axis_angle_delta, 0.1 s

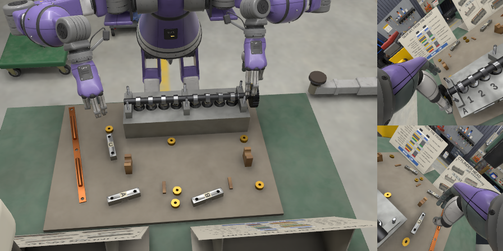R 509 -232 211, -2 0 -100, 97 23 -2, 32, tips 15 24 124, 24 71 125, 6 71 125, -10 40 66. L 408 221 186, -3 0 -100, -100 1 3, 96, tips 15 8 124, 24 -102 125, 6 -102 125, -10 -40 66. Base. Camera 1278 -53 1001, -65 7 -76, 9 100 1

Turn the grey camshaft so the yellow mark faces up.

right position: 0.6 -0.8 0.2; rotation: -0.30 -0.40 0.87 0.6; gripper: 3.2; thumb: 0.0 0.0 0.0; middle: 0.0 0.0 0.0; ring: 0.0 0.0 -0.1
left position: 0.0 2.2 0.0; rotation: 0.03 -1.00 0.01 1.3; gripper: 9.6; thumb: 0.0 0.0 0.0; index: 0.0 0.0 0.0; middle: 0.0 0.0 0.0; ring: 0.0 0.0 0.0
base: 0.0 0.0 0.0
